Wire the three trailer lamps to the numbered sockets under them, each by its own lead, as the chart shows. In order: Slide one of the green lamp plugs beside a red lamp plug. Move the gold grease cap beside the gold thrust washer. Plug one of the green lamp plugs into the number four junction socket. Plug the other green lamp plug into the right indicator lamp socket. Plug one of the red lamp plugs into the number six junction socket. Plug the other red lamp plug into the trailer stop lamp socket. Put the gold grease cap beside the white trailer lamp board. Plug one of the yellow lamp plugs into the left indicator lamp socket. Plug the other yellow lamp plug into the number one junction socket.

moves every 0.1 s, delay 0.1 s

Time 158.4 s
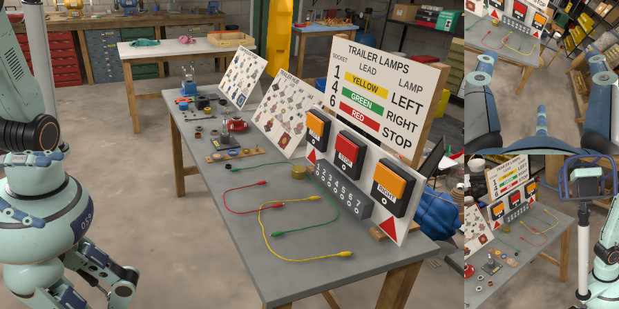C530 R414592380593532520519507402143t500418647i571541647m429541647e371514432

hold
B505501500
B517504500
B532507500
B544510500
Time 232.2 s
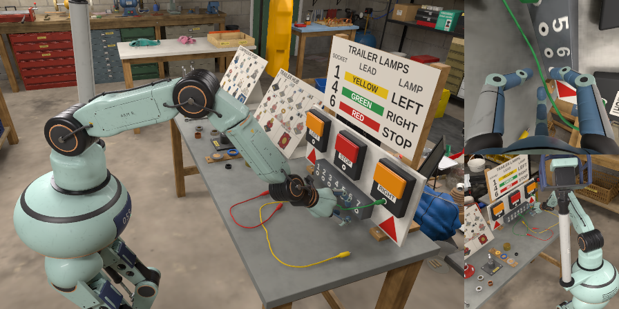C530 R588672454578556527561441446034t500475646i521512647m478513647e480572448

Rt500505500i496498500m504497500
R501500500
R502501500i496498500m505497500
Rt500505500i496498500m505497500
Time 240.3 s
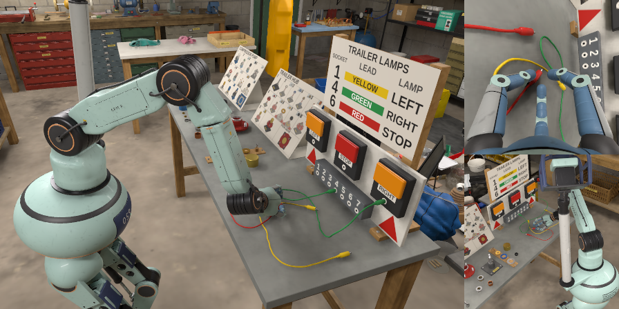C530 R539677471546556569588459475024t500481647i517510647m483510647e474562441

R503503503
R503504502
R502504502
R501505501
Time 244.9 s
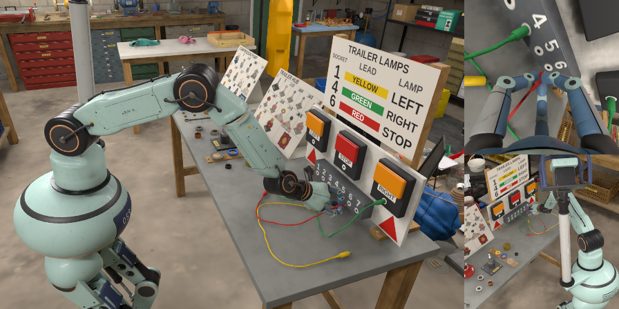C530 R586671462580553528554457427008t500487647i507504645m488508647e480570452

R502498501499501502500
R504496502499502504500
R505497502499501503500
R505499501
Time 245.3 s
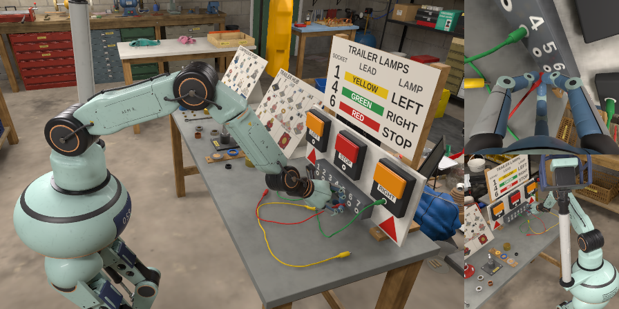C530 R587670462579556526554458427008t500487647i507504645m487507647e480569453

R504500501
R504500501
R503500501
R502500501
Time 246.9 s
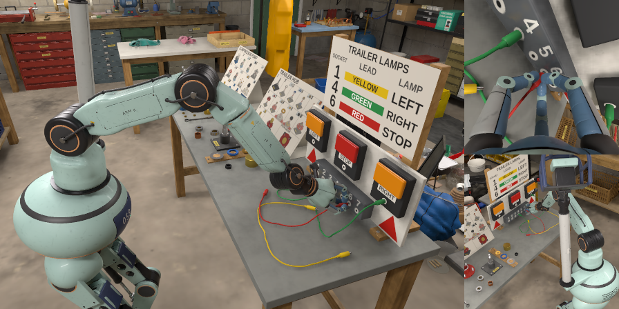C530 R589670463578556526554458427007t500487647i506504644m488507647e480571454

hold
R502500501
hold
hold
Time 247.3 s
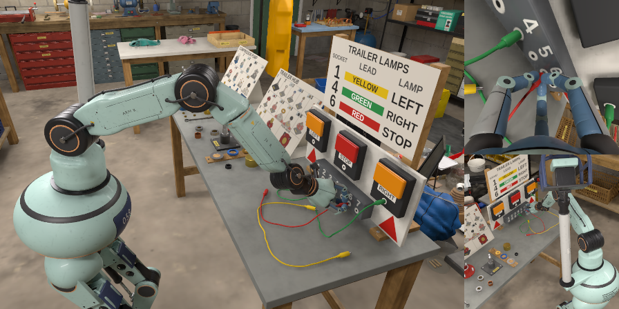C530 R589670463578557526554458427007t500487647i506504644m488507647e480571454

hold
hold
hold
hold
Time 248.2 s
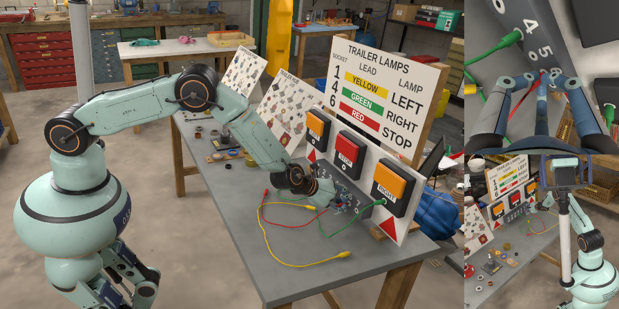C530 R589670463579556526554458427008t500486647i506504644m488508647e480571454

R499503499507500489500t500496499i504502500m497502499
R498505498508500486500t500494499i507504501m495502499
R498506498507500485500i507504502
R497507499507500485500i506504502m498501500
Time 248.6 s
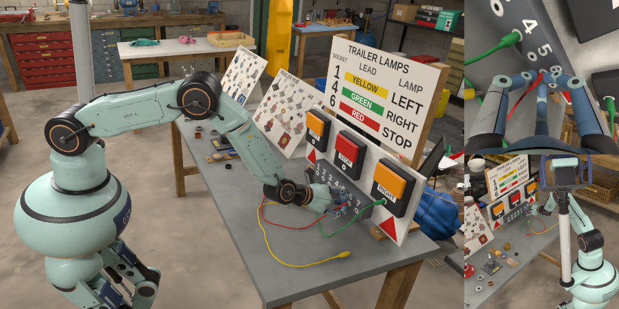C530 R589671463588537531546457422019t500481646i512507645m484510646e482577451

R497507499507500487500t500499500i504503502
R498505499505500492500t500501500i503502501
Rt500501500i502501501
hold
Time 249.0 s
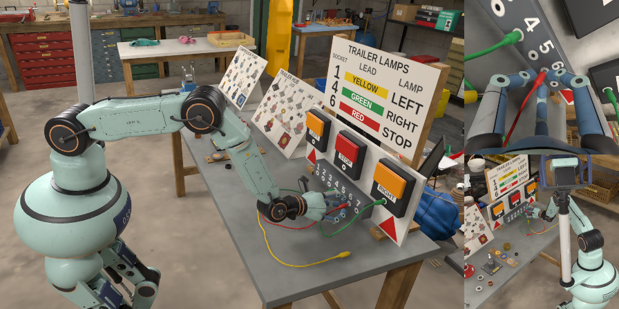C530 R588673462591524533540457419022t500481646i516509646m483510646e484584450

hold
hold
R501504500t500504500i496497500m503498500
R501507501
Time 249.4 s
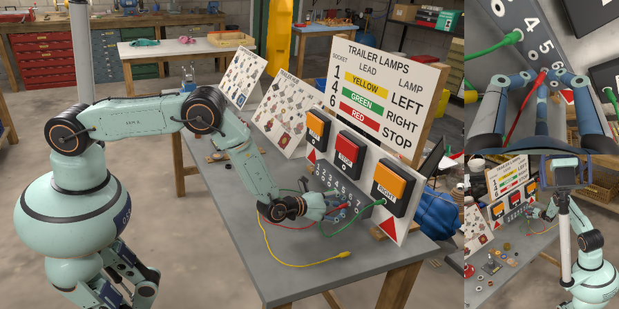C530 R588674462591524533540457419022t500482646i516509647m483510646e484585450

R501505501t500504500i496497500m504498500
Rt500504500i495498500m504498500
Rt500504500i495498500m504498500
Rt500502500i500501500m500499500
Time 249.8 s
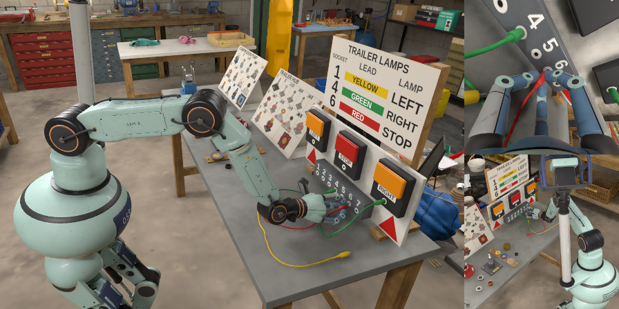C530 R588675463591523533540457419013t500486647i512507647m487508647e484586450

R500498500t500508496i489493493m511493494
R500495500t500516490i478487484m522487485
R501495500t500519488i475485481m526485481
R503497501t500515491i482490487m520488486
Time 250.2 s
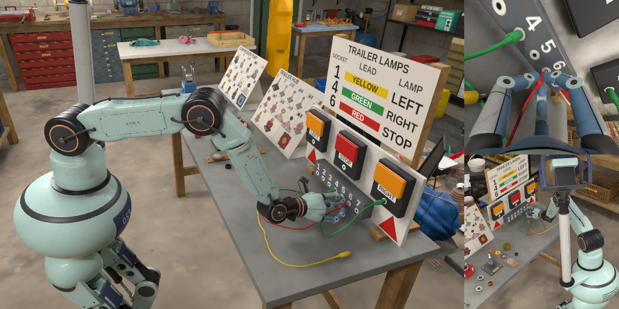C530 R588673463591524533540457419008t500488645i508505645m488507646e484585450

R506498502i483490488
R507499502t500516491i480489486m522486484
R508499503t500519489i478488484m525485481
R509499504t500521487i476487482m527484479
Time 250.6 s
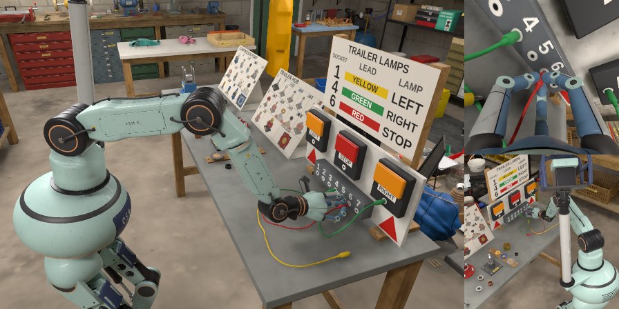C530 R589673463591524533540457419007t500488645i508504644m488507645e484585450

R509500504
Ri475486480
R506501502
R503501501
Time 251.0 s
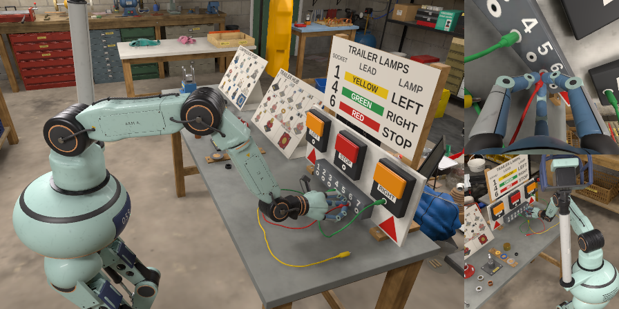C530 R589673463591524533540457419007t500489645i507504644m488507645e484585450

R501501501
R500501501
hold
hold
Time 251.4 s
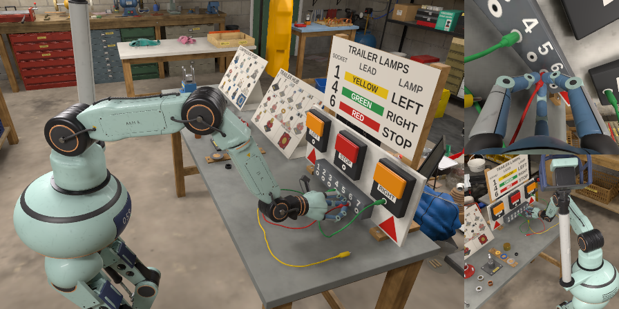C530 R589673463591524533540457419007t500489645i508504645m489507645e484585450

hold
hold
hold
R503500501
R505500502
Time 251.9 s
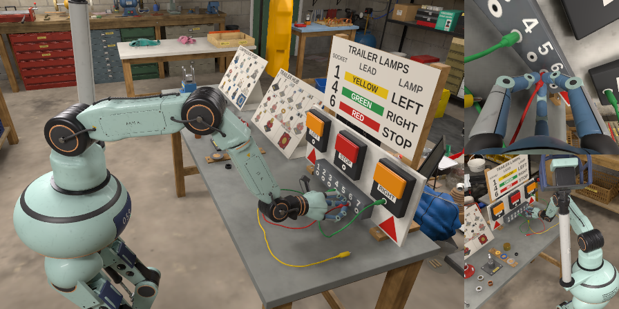C530 R589673463591524533540457419007t500489645i508504645m489507645e484585450

R507501502
R508501503
R509501503
hold
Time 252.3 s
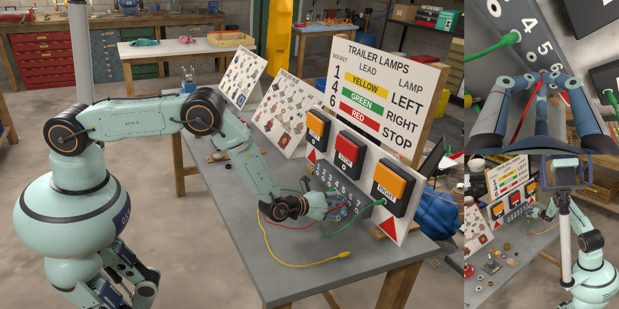C530 R590673463591524533540457419007t500488645i507504644m488507645e484585450

R508501503
R505501502
R502501501
R501501501
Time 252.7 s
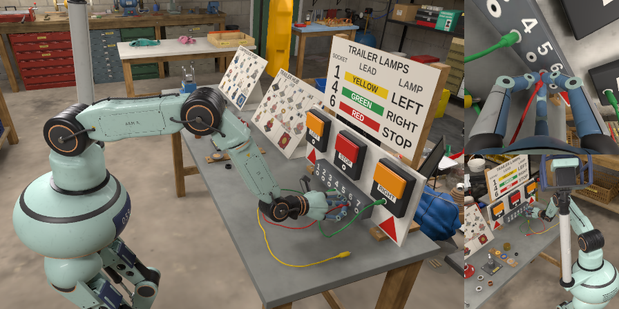C530 R590673463591524533540457419007t500489645i507504644m488507645e484585450

R500501500
R500501500
hold
hold
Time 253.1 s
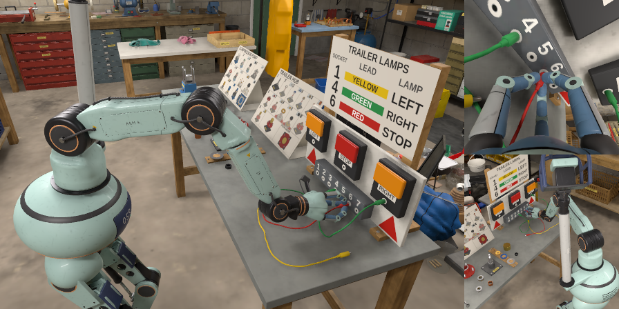C530 R589673463591524533540457419007t500489645i508504645m489507645e484585450

hold
hold
R501501501
R502500501
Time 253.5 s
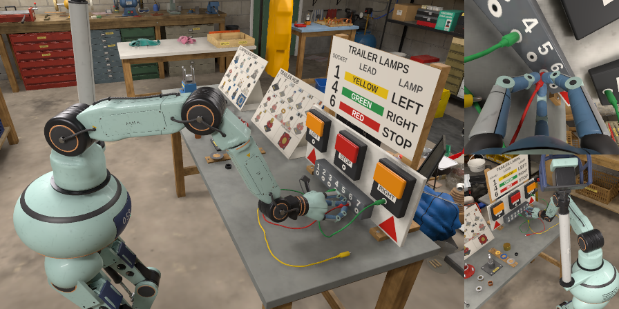C530 R589673463591523533540457419007t500489645i508504645m489507645e484585450

R504500502
R507501502
R509501503
R511501504
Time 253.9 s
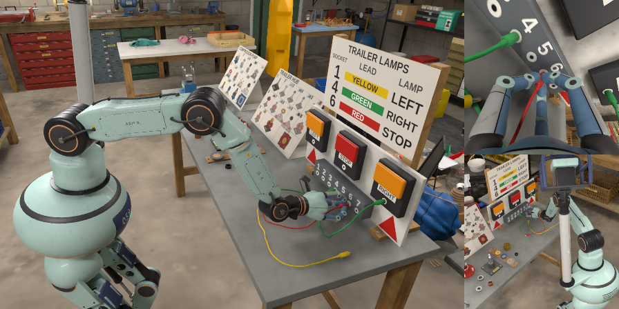C530 R590673463591524533540457419007t500488645i508504644m488507645e484586450

R511501504
R510501504
R506501502
R502501501
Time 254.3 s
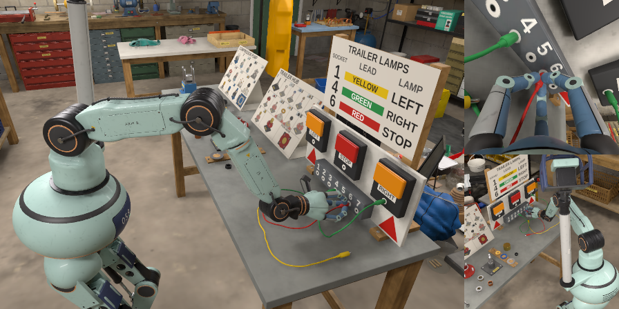C530 R590673463591524533540458419006t500488645i507504644m488507645e484585450

R501501501
hold
R502501501
hold
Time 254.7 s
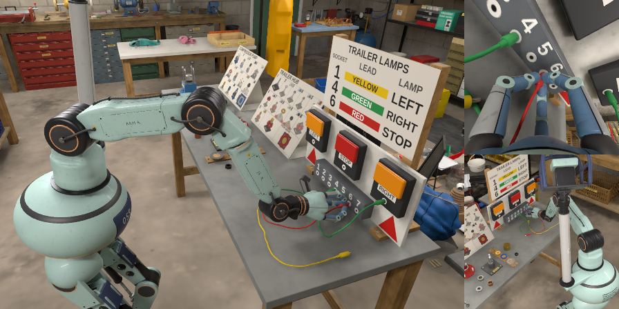C530 R590673463591524533540457419007t500489645i507504644m489507645e484585450

hold
R501499501499499503500
R501498501497499507500
R502498501
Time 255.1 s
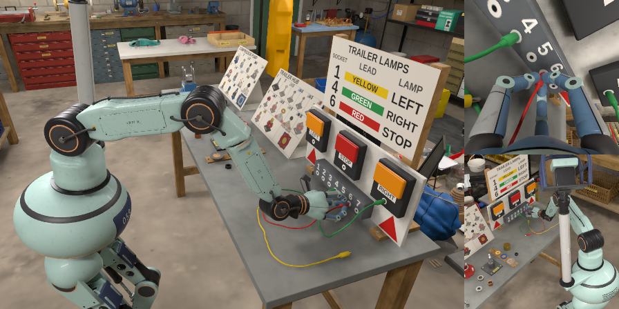C530 R590672463590529533543458420007t500489645i507504645m489507645e483582450

R504499501
R505500502
R507500503
R508500503
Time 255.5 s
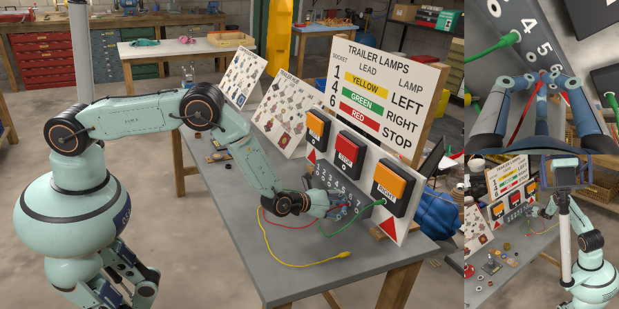C530 R590672463589530533544458420006t500488645i507504644m488507645e483582450

R508500503
R506500503
R506500503500500500500
R504500502
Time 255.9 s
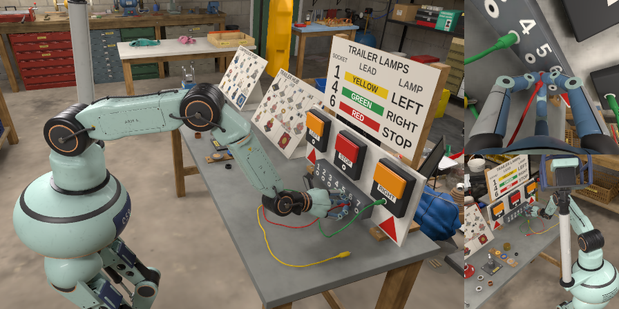C530 R591672463589530533544458420006t500488645i507504644m488507645e483582451

R502501501
R500501501
R499501500
hold
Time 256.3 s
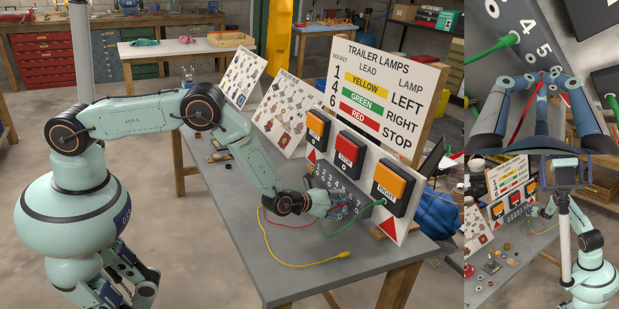C530 R590672463589530533544458420007t500489645i507504645m489507645e483582450

hold
Rt500511495i486492491m514491492
R500500501t500499500i499500500m501500500
R499500500t500498500i502501500m498501500
R498500499t500496500i504502500m497502500
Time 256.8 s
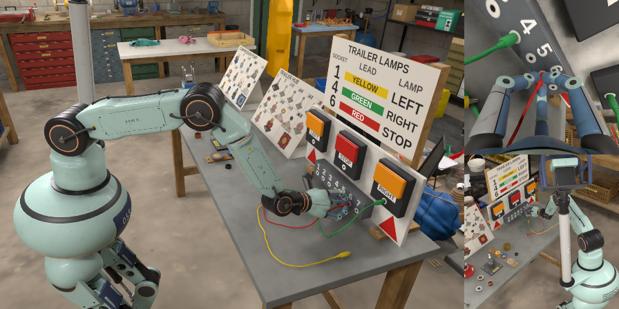C530 R590672463589530533544458420010t500487646i509505646m487508646e483582450

R494499498t500492500i509505500m494503500
R488496496t500491500i511506500m492504500
R483489494t500494501i508505501m495502501
R481483493
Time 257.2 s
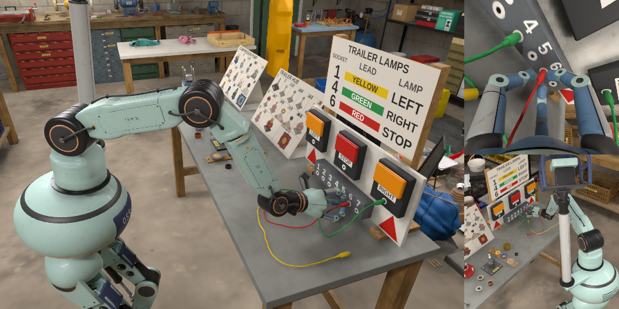C530 R585670462589530533544458420028t500478646i518510645m481512646e482577449

R482477494
R484476495
R491483497
R497494499
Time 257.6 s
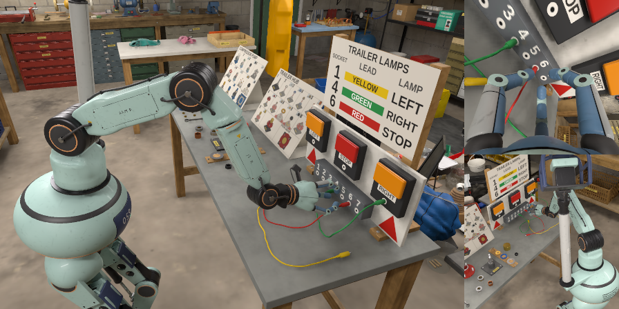C530 R579661459589530533544458420029t500478646i519511646m480512647e478567448

Rt500499500
hold
R498500500500499501500t500502500i498499501m503498500
R487501500499493502500t500504499i496498499m506496498
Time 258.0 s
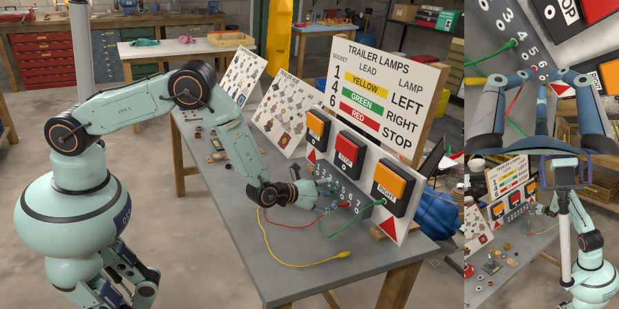C530 R578661459589531534544458421029t500477646i519511646m480511647e478567448

R473502501497486503500t500503500i498499500m502499500
R459504507496479504500t500506498i493496497m508496497
R448505515494474505500t500499500i501500500m499501500
R445507522493472506500t500499501i501500501m499501501
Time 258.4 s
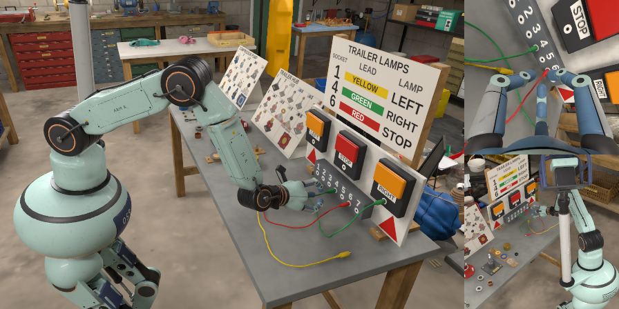C530 R561663463575538555567457439018t500483645i514508645m487508645e474562442

R446510526493471505500
R449513528493470505500i501501501m498501501
R452514530492470504500
R461516530493473503500
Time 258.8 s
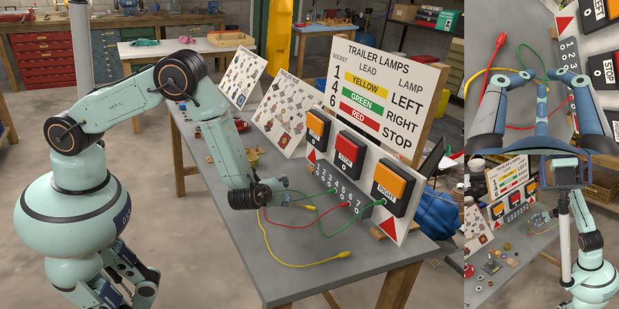C530 R538668476544549575587457477024t500480647i517510647m483510647e472559442

R472517528494476502500
R484516521495482501500
R494514514497488501500
R498508507498494501500
